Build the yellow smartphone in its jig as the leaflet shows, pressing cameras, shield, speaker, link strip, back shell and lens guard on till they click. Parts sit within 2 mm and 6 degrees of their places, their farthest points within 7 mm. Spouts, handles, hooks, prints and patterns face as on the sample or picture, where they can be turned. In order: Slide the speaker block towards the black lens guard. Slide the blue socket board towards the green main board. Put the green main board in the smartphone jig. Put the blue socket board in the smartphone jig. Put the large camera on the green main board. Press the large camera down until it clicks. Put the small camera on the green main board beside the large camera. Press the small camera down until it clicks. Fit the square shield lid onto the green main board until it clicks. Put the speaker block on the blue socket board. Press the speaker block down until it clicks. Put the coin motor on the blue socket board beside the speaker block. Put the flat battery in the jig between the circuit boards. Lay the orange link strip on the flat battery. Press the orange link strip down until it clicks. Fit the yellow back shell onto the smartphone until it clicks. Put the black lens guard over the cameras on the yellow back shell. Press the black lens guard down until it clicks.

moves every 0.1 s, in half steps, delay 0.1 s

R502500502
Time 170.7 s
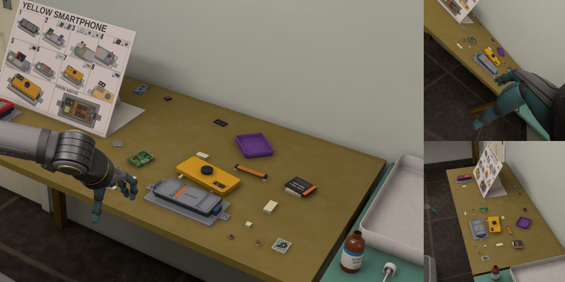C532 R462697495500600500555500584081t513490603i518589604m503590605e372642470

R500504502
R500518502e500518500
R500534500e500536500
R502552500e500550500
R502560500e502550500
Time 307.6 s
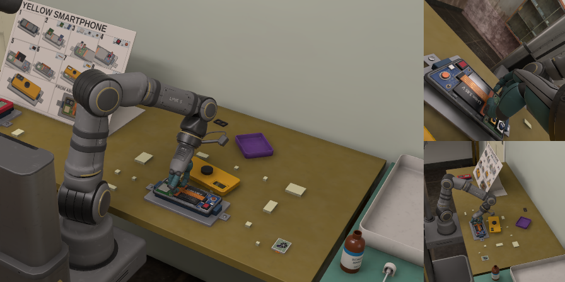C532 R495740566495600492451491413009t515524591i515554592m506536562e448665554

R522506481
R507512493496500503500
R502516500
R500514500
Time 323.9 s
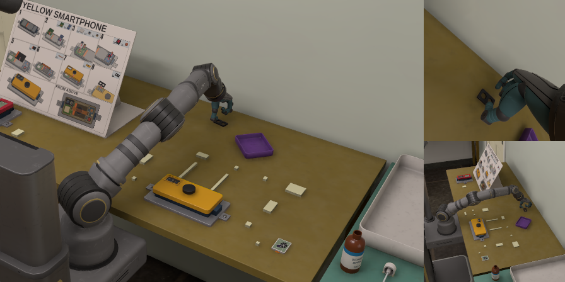C532 R521747670500600499564500576018t513518590i514560590m506537562e483694574

R500514500t500499501i499502501m500500501e510510497
R500508500i500502501e508508499
hold
hold
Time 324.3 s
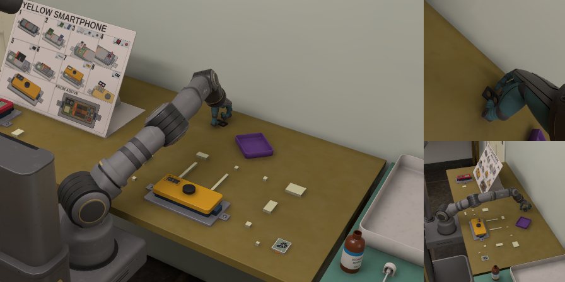C532 R521750670500600500564500577018t514518590i514561591m505537562e484696573

hold
Rt501503500i500497500
Rt501505500i500495500
hold
Ri500495500
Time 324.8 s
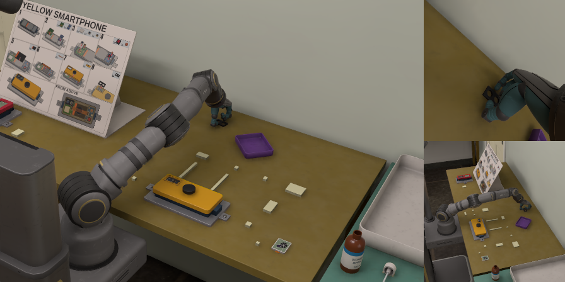C532 R521750670500600500564500577014t514521591i514558591m505537563e484696573

Rt500502500i500495500
Ri500495500
Rt500499499i500499499
Rt500502498i500497498m500500498
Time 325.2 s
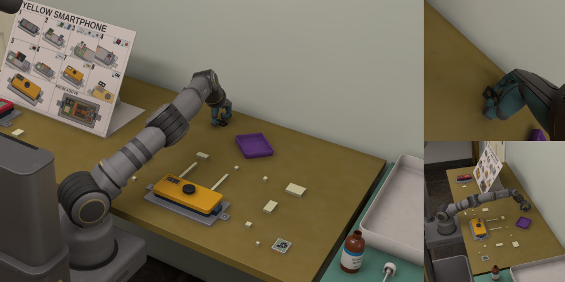C532 R521750670500600500564500577011t514522591i514554592m505537563e484696573

Rm500500497
Rt501504499i501496499
Rt501504499m500500497
Rt500504499
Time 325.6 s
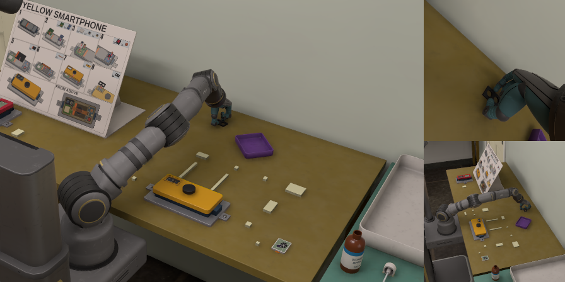C532 R521750670500600500564500577011t515522590i515554591m505537560e484695573

Ri501495498m500500497
hold
hold
R502500500m500500498
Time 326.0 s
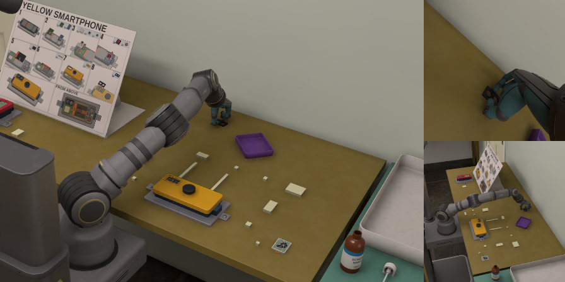C532 R521749670500600500564500577010t515523591i515554592m505537556e484695573

R502498500
R500496500e506506497
R500494500t500504498i500495498m500500498e508508497
R500488500e506506497
R502480500
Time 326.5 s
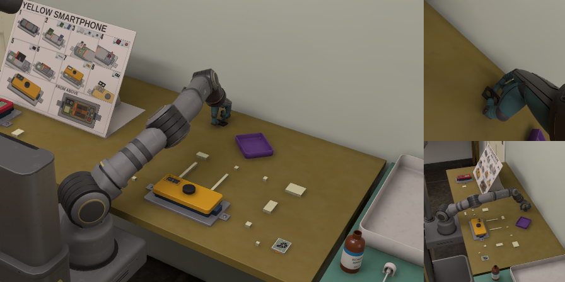C532 R521749670500600500564500577010t515523591i515554592m505537554e485697573

R502452500
R500426500
R500426498
R500446498
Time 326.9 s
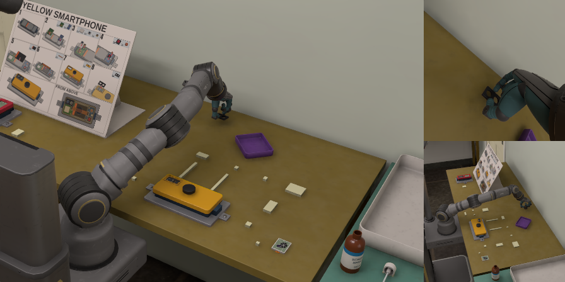C532 R521740670500600500564500577010t515523591i515554592m505537553e484695573

R500474500
R500488500
hold
hold
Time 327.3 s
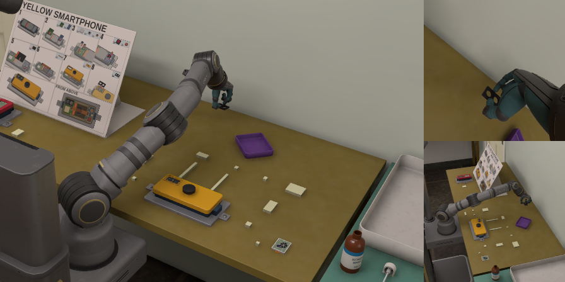C532 R521735670500600500564500577010t515523591i515554592m505537553e483694574

B497500500
B487500500
B472500500
B458500501
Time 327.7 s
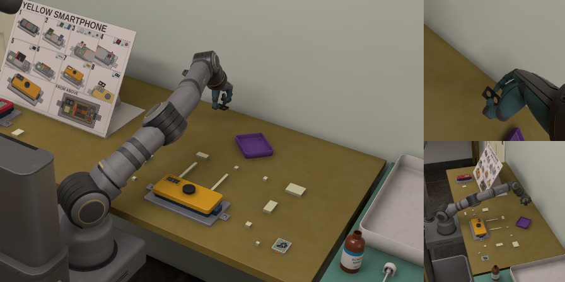C532 R520735668500600500564501577010t515523591i515554592m505537553e480694569

B448500501
B441500501
B437500501
B438500501
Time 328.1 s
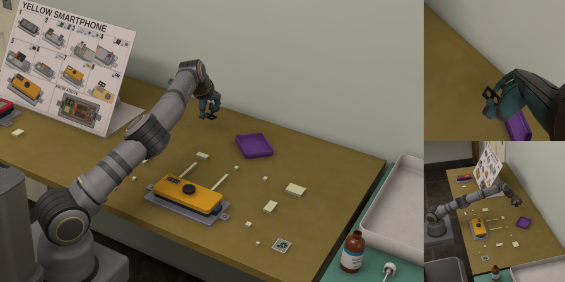C532 R508735648500600500564500577010t515523591i515554592m505537553e469694549

B443500500
B452500500
B464500500
B478500501
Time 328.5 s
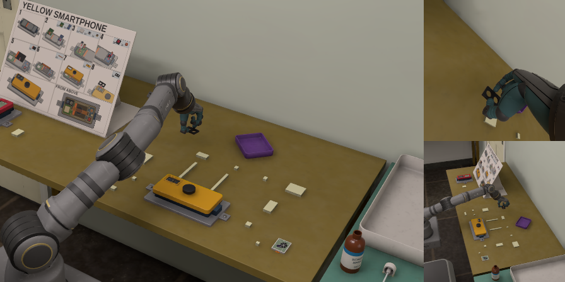C532 R497734628500600500564500577010t515523591i515554592m505537553e458694531

hold
hold
hold
hold
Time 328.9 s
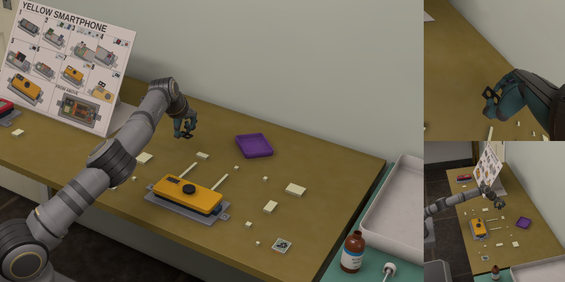C532 R495735626500600500563500577010t515523591i515554592m505537553e457694529

hold
hold
R500498500
R500496500
R500494500
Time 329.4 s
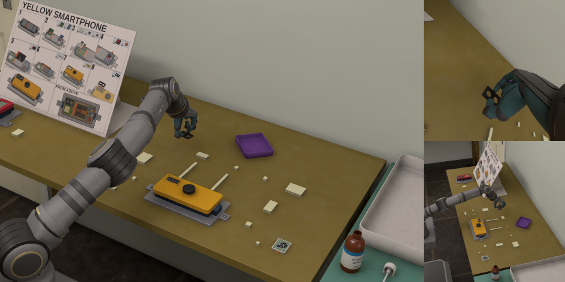C532 R495734626500600500563500577010t515523591i515554592m505537553e457694529

R500494500
R502490500
R501488496
R498488486
